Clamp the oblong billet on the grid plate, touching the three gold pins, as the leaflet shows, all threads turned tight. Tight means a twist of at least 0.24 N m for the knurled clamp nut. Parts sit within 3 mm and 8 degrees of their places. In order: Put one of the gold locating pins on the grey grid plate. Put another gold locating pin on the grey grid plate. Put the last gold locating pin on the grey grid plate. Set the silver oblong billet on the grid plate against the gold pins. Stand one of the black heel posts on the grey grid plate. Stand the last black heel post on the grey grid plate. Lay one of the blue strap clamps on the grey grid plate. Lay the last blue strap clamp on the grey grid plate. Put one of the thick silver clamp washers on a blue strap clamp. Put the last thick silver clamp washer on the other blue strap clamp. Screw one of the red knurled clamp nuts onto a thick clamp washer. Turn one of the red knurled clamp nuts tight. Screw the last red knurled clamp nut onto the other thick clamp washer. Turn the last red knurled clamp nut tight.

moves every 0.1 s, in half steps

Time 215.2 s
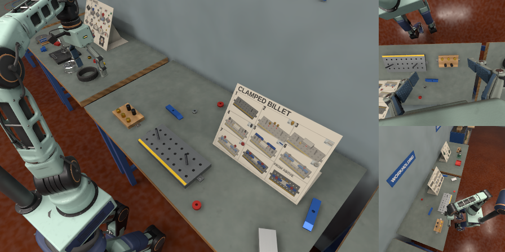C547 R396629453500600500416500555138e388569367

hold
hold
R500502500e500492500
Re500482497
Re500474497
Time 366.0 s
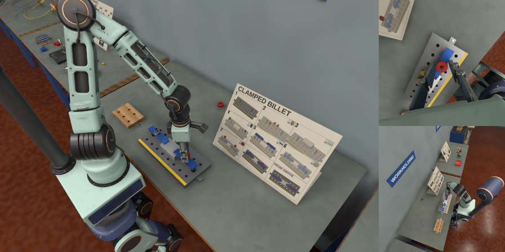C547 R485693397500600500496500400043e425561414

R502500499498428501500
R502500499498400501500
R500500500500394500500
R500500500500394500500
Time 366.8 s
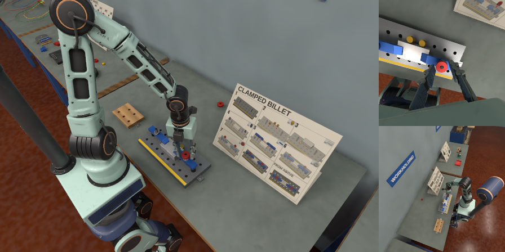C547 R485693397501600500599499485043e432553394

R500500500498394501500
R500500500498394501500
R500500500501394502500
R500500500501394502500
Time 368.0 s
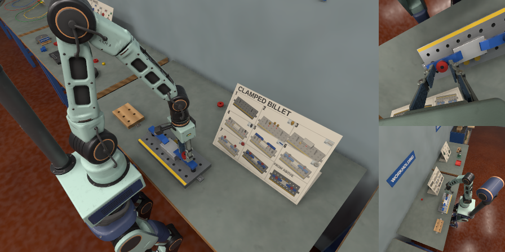C547 R485693397501600500444501583043e436551383

R500500500501394502500
R500500500501392502500
R500500500500394500500
R500500500500394500500
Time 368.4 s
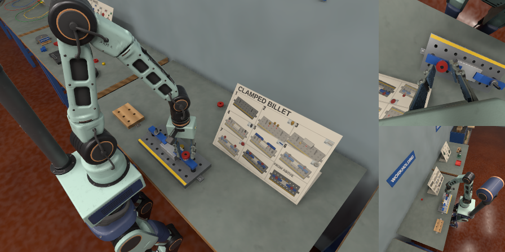C547 R485693397500600500400500507043e437551381

R499500498500392500500
R500500500500394500500
R500500500500394500500
R500500500500422500500
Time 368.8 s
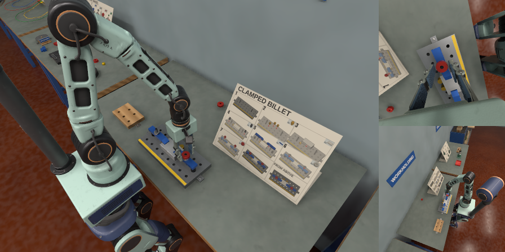C547 R485693397500600500419500441043e438551379

R500500500500464500500
hold
R500500500500500500460
R500500500500500500460
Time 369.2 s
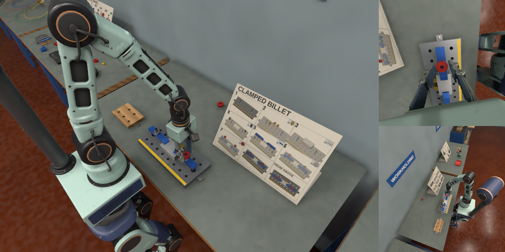C547 R485692397500600500437500422040e438551379

R500500500500500500460
hold
hold
hold
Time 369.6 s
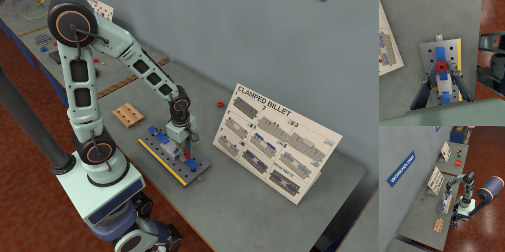C547 R485692397500600500438500422033e438551379

hold
R500502500500528500500
R500502500500572500500
R500502500500600500500
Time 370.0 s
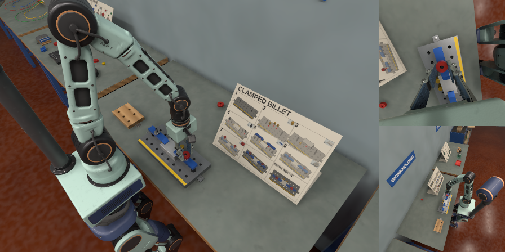C547 R485692397500600500420500440033e438551379

R500502500500608500500
R500502500500610500500e496500515
R500502500500608500500
R500502500499608498500
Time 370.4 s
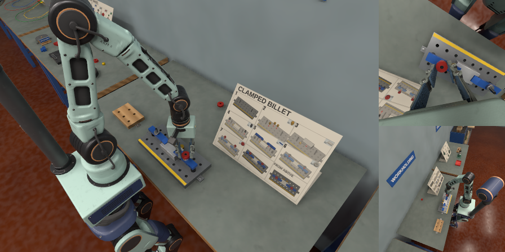C547 R485693397500600500401500517033e437551382

R500502500499608498500
R500502500499608498500
R500502500499610498500
R500502500499608498500
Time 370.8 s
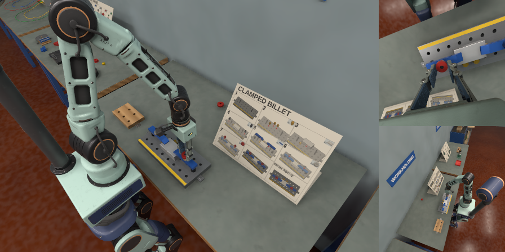C547 R485693397500600500444500583033e436551384

R500500500499608498500
R500500500499608498500
R500500500499608498500
R500500500499608498500
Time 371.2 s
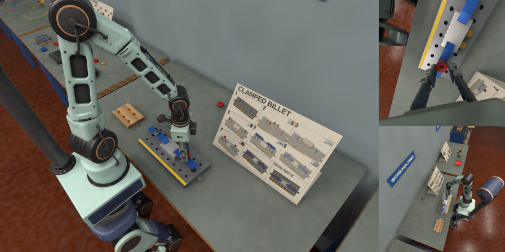C547 R485693397500600500523500597033e436551386

R500500500499606498500
R500500500499608498500e492504523
R500500500500610500500
R500500500500608500500
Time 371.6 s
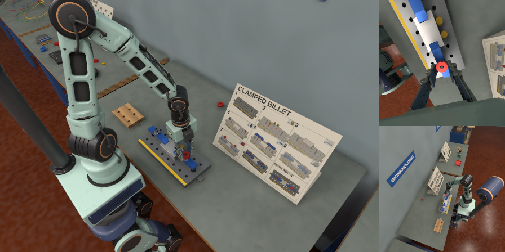C547 R485693397500600500586500551033e434552390

R500500500500608500500
R500500500499608498500
R500500500499608498500
R500500500500608497500e484514539
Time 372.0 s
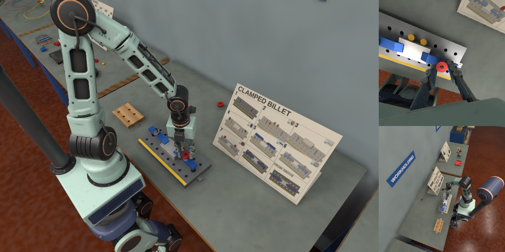C547 R485693397500600500596500471033e432553395

R500500500500606497500
R500500500499606498500
R500500500499606498500
R500500500499606498500
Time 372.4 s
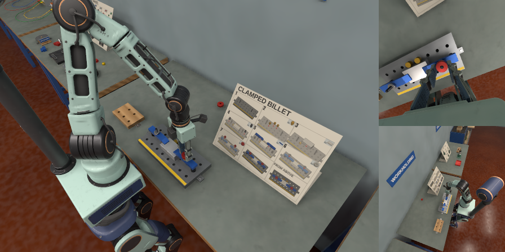C547 R485693397500600500555500416033e428556406

R500500500499608498500e475540579
R502500499499580498500e477542575
R502500499499538498500
hold
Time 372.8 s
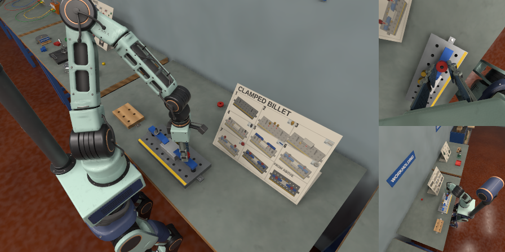C547 R485693397500600500490500400033e424563418

hold
R502500499498498501510
hold
R500500500
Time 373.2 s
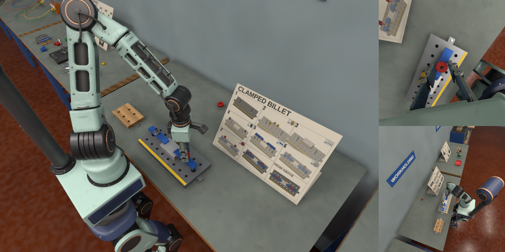C547 R485693397500600500490500400037e425563419

hold
R500500500500490500500
R500500500500454500500
R499500498500418500500
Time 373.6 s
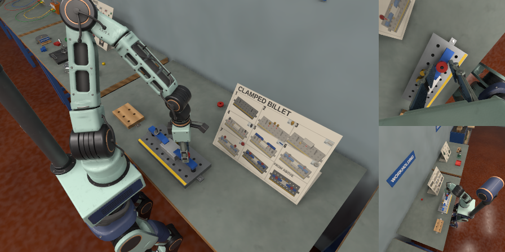C547 R485693397500600500506500400043e425562416

R499500498500402500500
R500500500500400500500
R501500502500398500500
R500500500498400501500
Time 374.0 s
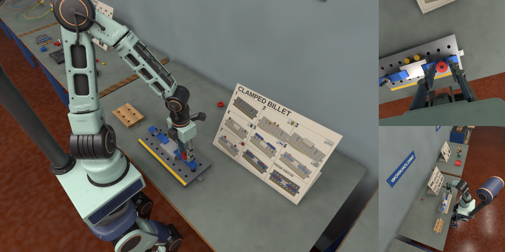C547 R485693397500600500572500431043e429556404

R500500500498400501500
R500500500500402500500
R500500500500400500500
R500500500500400500500
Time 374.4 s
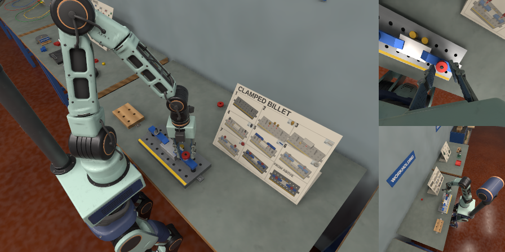C547 R485693397501600499600499499043e432553395

R500500500501398502500
R500500500500400503500
R500500500498400501500
R500500500500400500500
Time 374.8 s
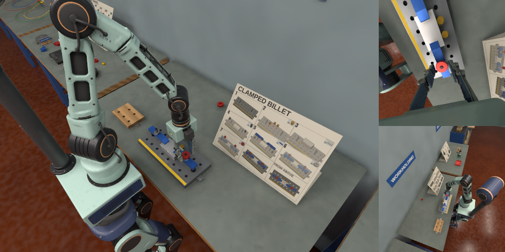C547 R485693397500600499579500562043e434552390

R499500498500400500500
R499500498500400500500
R498500501500400500500
R501500502498402501500
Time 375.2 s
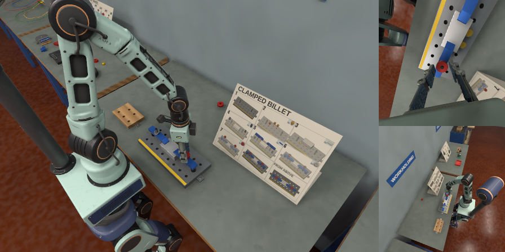C547 R485693397501600500504500600043e435551385

R500500500498402501500
R500500500500398503500
R500500500501398502500
R500500500500410500500
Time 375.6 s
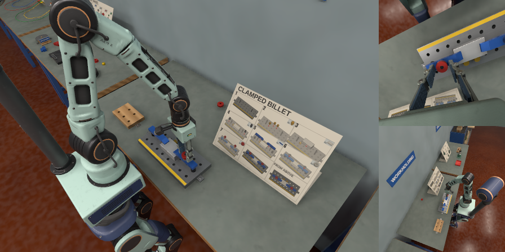C547 R485693397500600500434500575043e437551383

R500500500500448500500
R500500500500482500500
hold
R500500500500500500460
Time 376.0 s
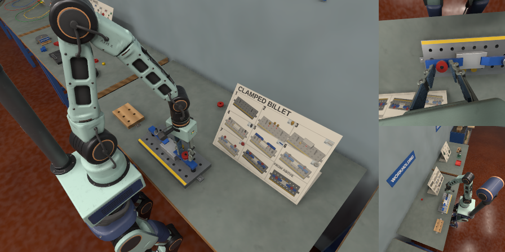C547 R485693397500600500418501558043e437551383

R500500500500502500460
R500500500500502500460
hold
hold
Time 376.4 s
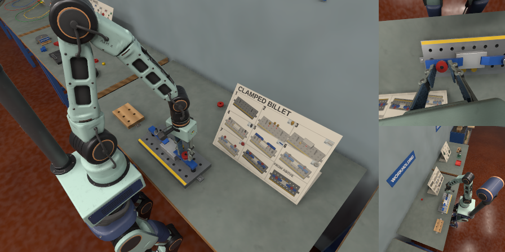C547 R485693397500600500419501558034e437551383

R500500500500500500462
hold
hold
R500500500500510500500
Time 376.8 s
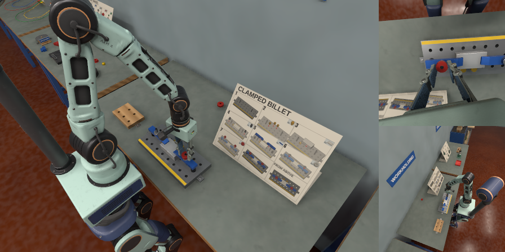C547 R485693397500600500419501559033e437551383

R500500500500548500500
R500500500500588500500
R500500500500604500500e493502515
R500500500500608500500
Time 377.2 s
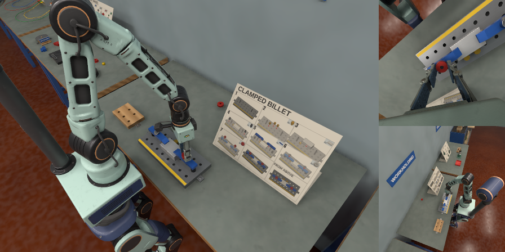C547 R485693397500600500471500596033e436551385

R500500500500608500500
R500500500500608497500
R500500500500606497500
R500500500500608500500
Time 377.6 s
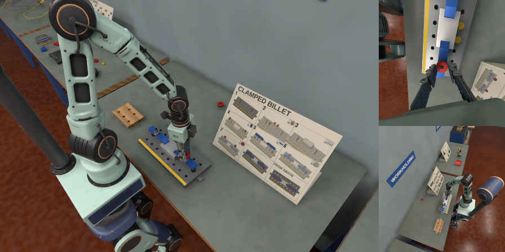C547 R485693397500600499549500587033e435551387

R500500500500610500500e492504523
R500500500502608499500
R500500500502608499500
R500500500500608497500
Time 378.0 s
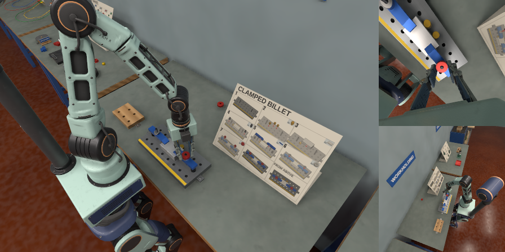C547 R485693397500600500597500523033e433552392

R500500500500608497500
R500500500500602497500e485508538
R500500500499586498500
R500500500499572498500
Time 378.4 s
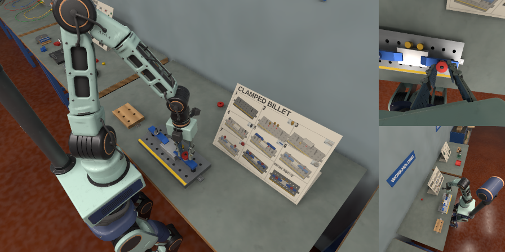C547 R485693397500600500592500461033e431554400

R500500500499562498500
R500500500499562498500
R500498500499564498500
R500498500499558498500
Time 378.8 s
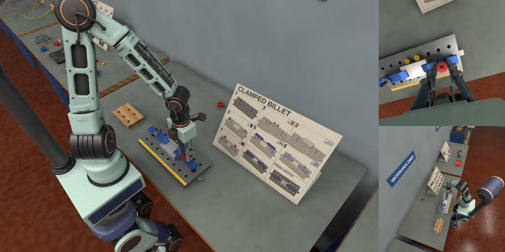C547 R485693397500600500560500420032e429556406

R500500500499534498500
R500500500500512500500
R500500500500504500500
hold
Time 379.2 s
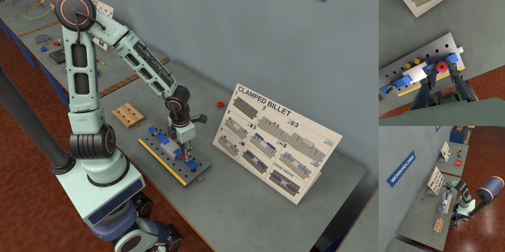C547 R485693397500600500553500415032e428557408

R500500500500502500516
hold
hold
hold
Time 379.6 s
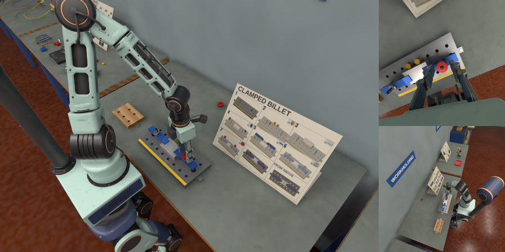C547 R485693397500600500552500415048e428557408

hold
hold
R500476500
R502454503500498500500
R510458527500484500500
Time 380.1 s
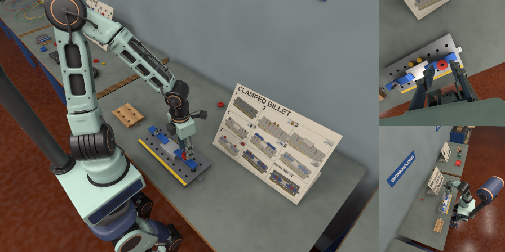C547 R485687398500600500554500416048e424556405

R524474554500468500500
R535490576498450501500
R540502590498436501500
R541512596500430500500
